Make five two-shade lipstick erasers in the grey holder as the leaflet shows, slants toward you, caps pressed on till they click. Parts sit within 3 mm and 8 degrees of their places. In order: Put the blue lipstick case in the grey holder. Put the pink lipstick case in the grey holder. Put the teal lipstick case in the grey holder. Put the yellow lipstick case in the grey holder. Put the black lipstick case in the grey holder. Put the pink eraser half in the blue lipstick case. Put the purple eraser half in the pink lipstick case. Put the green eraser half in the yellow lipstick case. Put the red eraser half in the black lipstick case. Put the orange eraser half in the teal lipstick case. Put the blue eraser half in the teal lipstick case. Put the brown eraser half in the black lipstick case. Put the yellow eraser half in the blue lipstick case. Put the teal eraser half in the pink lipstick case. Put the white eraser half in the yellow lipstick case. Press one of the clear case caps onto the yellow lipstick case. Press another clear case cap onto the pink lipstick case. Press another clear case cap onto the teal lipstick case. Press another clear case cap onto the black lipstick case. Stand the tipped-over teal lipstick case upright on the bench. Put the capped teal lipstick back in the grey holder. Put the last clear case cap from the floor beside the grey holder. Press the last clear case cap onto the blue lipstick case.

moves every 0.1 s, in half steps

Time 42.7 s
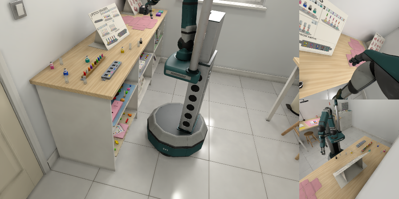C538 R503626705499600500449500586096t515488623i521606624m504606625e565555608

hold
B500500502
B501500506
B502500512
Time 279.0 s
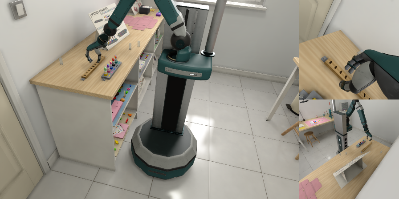C538 R416656547501600501402501518033t515523624i524571625m506571625e501534533

R405498541
R404498542501504503500
R404498542499504502500
R402498541499504502500
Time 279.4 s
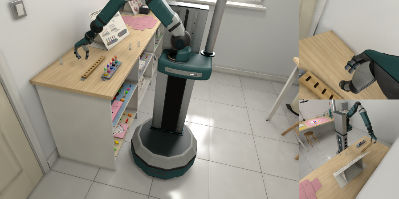C538 R395655555501600500402501522033t515523624i524571625m506571625e490543537

R402498541
R402498541501502503500
R404498542501504503500
R404500542
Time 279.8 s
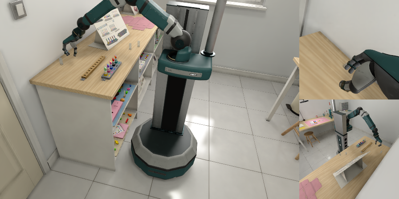C538 R374655564501600500403501524033t515523624i524571625m506571625e479557541

R402500541501502503500
R404502538501502503500
R420514532499502502500
R440528526
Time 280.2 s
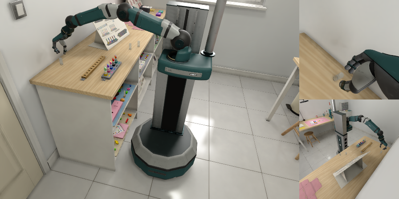C538 R356657571501600500403501525033t515523624i524571625m506571625e468579545

R467540514501502503500
R488542504
R497526501
hold
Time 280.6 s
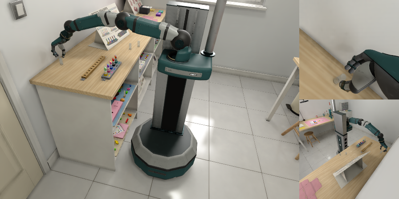C538 R353663572500600500403500526033t515523624i524571625m506571625e465591546

hold
hold
R502512501
R502524501
R500528500
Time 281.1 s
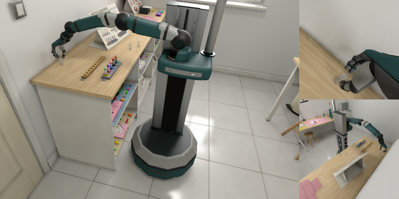C538 R353666572500600500403500526033t515523624i524571625m506571625e465592546

R500524500
R501516498
hold
R500500500
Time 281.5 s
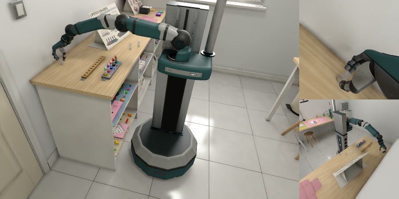C538 R353669572500600500403500526033t515523624i524571625m506571625e465594546

Rt500504500i500494500m500494500
Rt500500501i500499500m500499500
Rt500505499i499497499m500498499
Rt500504500i500495500m500495500
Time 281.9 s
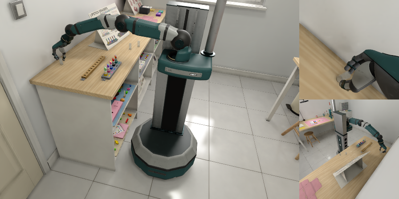C538 R353669572500600500403500526027t515526624i524568625m506568625e465595546

Ri500496500m500496500
Rm500496501
Rt500502500i500496500m500496500
Rt499503500
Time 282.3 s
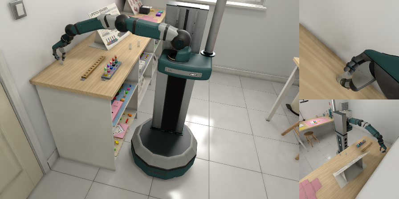C538 R353669572500600500403500526018t516529624i524563625m506562625e465595546

hold
Rt500501500
Rt501504499i499498499m500497499
Rt501510497i499495498m500494497
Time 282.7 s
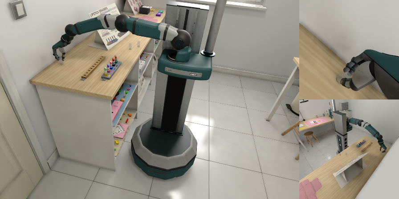C538 R353669572500600500403500526015t515530624i524561625m506561625e465595546

R500496500t501514496i499493498m500493497
R500478500
R500456500t501513496m499493498
R500428500t501513496i498493498
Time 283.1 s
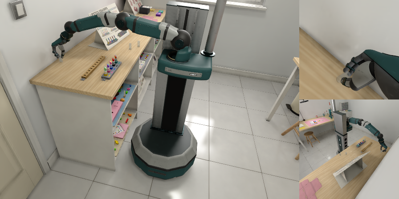C538 R353665572500600500403500526013t516532624i524560625m506560625e465592546

R501412498
R501418498
R501440498
R500468500
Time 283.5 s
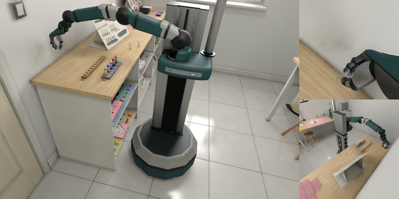C538 R353648572500600500403500526013t516532624i523560625m506559625e467584546

hold
hold
hold
R520500494
R545500489
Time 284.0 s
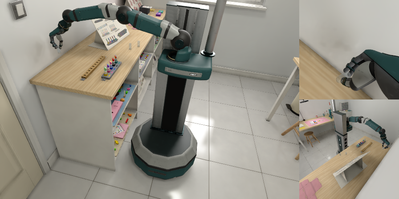C538 R355648572500600500403500526013t516532624i523560625m506559625e468580546

R575496480
R597498475
R607498471
R609500471498502499500
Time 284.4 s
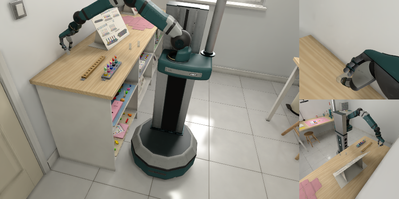C538 R373647567499600500403499526013t516532624i523560625m506559625e479557543

R609500471
R609500471
R608498472498502499500
R608498472
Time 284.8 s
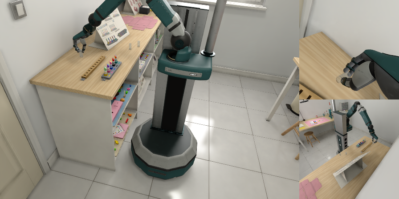C538 R396647561498600499404498527013t516532624i523560625m506559625e493541539

R608500472
R608500472
R607500471498502499500t500513496
R607500471
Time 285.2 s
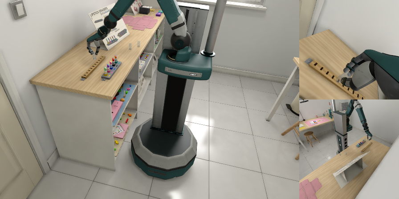C538 R419647555497600499404498528013t516532624i523560625m506559625e508531535

R601502472
R589504477
R557514485
R529524492
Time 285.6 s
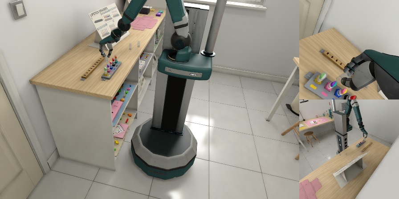C538 R438648550497600499404498528013t515532624i523560625m506559625e519526532

R509520497
hold
hold
hold
